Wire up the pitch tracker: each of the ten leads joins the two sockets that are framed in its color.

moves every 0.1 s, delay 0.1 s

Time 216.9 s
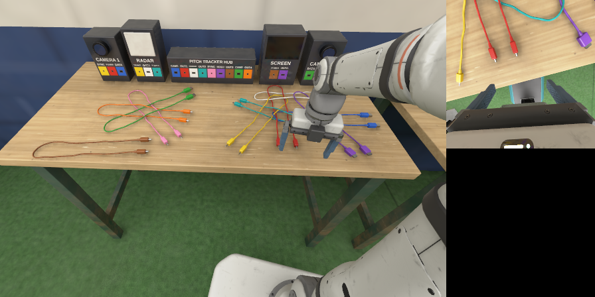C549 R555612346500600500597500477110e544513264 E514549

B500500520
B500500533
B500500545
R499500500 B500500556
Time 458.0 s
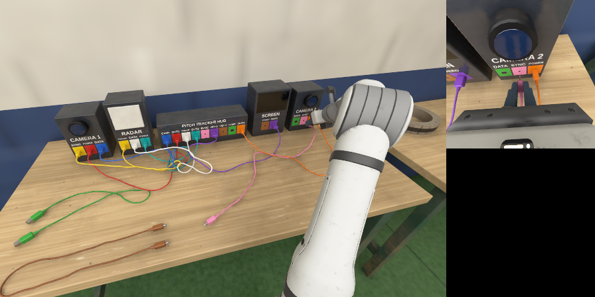C538 R591616447483570569597500524012e561543329 E488538

hold
hold
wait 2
R499499501500500499500
R499498502
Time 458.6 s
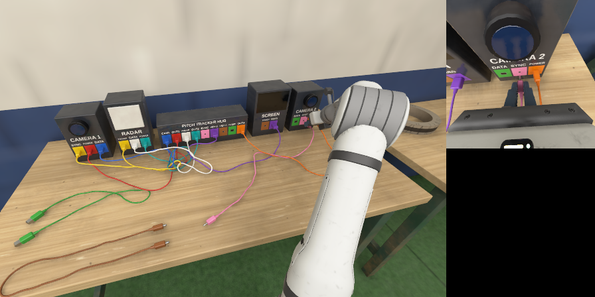C538 R590617447483570569597500524012e561543330 E488538

R499498504
R499499505
R498500505
R498500504
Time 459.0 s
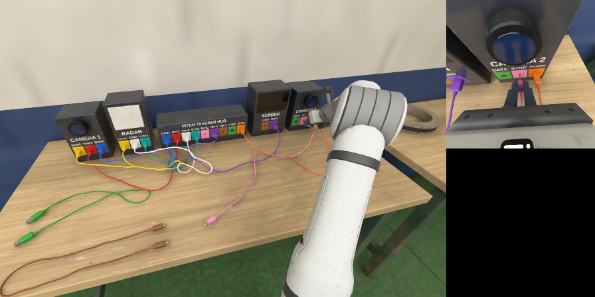C538 R590616449483570569597499524012e561544331 E488538

R499500505
R498500507
R497500508
R497500508
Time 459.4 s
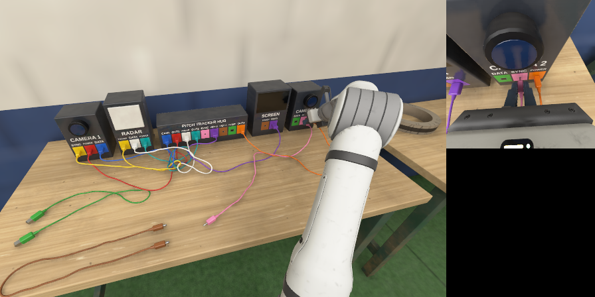C538 R589616451483571569597499524012e561545332 E488538

R497500509
R497500509502500501500
R498500507
hold
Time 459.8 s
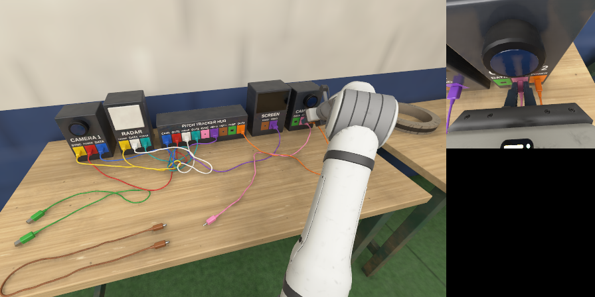C538 R589616453483570569597500524012e561547334 E488538

hold
R498500505501500500500
R499500503
R499500501
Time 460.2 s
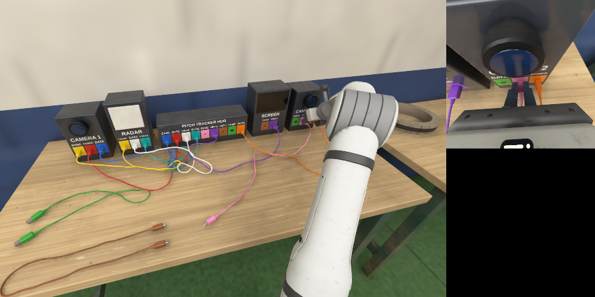C538 R589616453483571569597500525012e561546333 E488538

R499499499500500500500
hold
hold
R500499499500500500510
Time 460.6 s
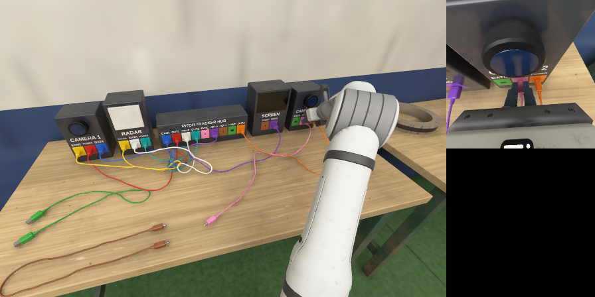C538 R589616453483571569597499524012e561546333 E488538

hold
hold
R500500499
R500499498
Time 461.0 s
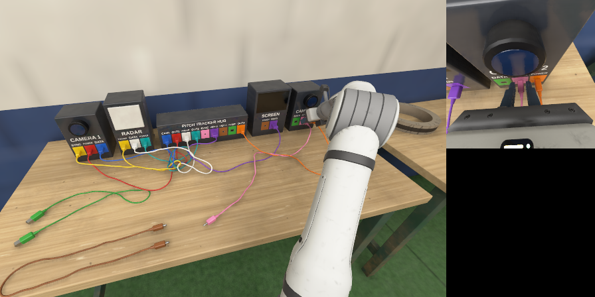C538 R589616452483571569597499524022e561546333 E488538

R500492494
R499485487500499500500
R489481474500495500500
R477484462500490500503
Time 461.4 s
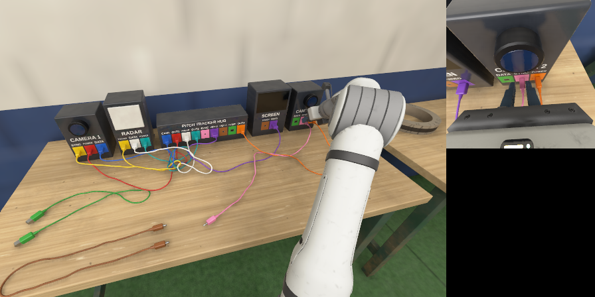C538 R587611446481571568596499527022e559541327 E488538

R466490455499485500500
R461496454499482500500
R459500454498479500500
R459500453498477499500
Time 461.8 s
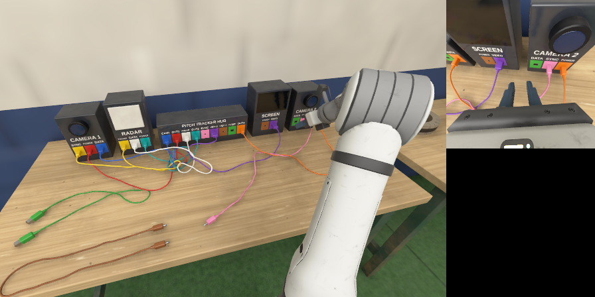C538 R571609427465571561587499550025e553531315 E488538

R458500453498475499500
R458500453499473500500
R458500454499471500500
R458500454498471499500
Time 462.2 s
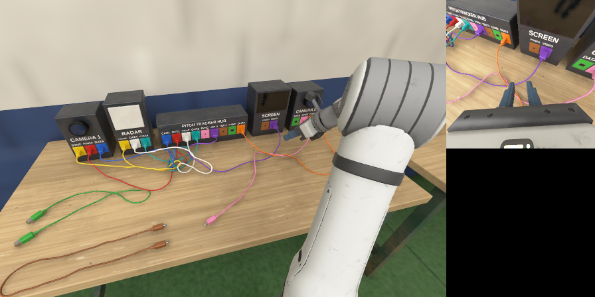C538 R554609407446573543562499579025e548526307 E488538

R458500453498470499500
R458500453499470499500
R459500453499470499500
R458500453499470498500
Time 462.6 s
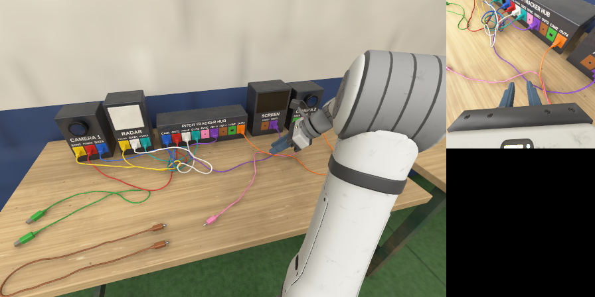C538 R536609387435574516523499597025e543523302 E488538

R458500453499470498500
R458500453499470499500
R458500453499472499500
R459500453500473499500
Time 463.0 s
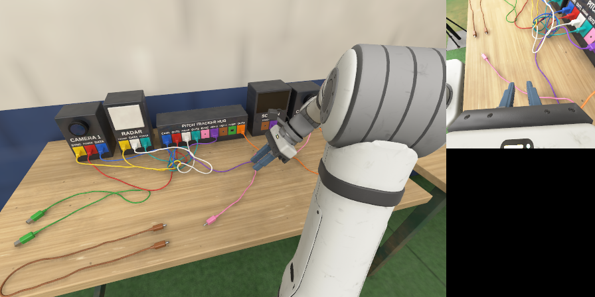C538 R518609367436576488481500598025e536520295 E488538

R459500453500475499500
R459501454500477499500
R459504455500479499500
R462507457500481499500
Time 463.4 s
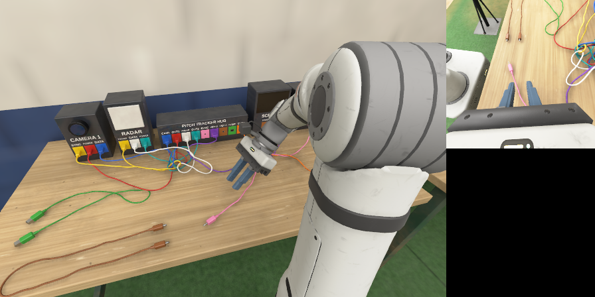C538 R501609348445577468450499586025e530518286 E488538

R469513464500486499500
R477517473500490500500
R487518485500494500500
R495515495
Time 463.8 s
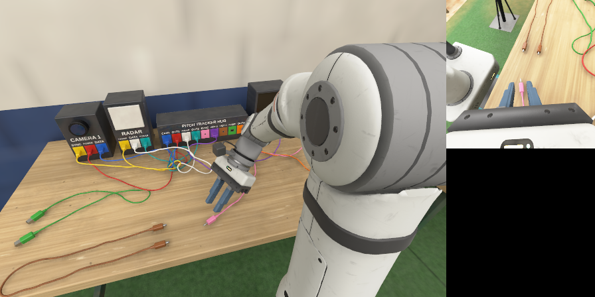C538 R491616336451578460436500577025e527517284 E488538

R499508499
hold
R500500500
hold
hold
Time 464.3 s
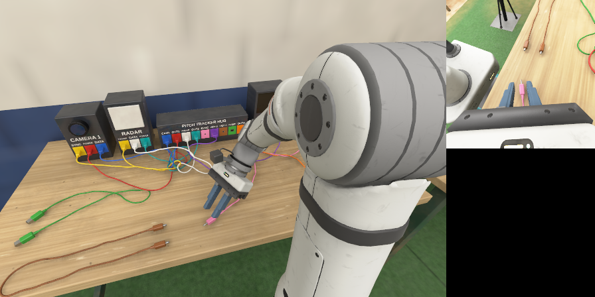C538 R490618336451578460436500577025e527518285 E488538

R500505500
R500510501
R500515501499499500500
R500517501
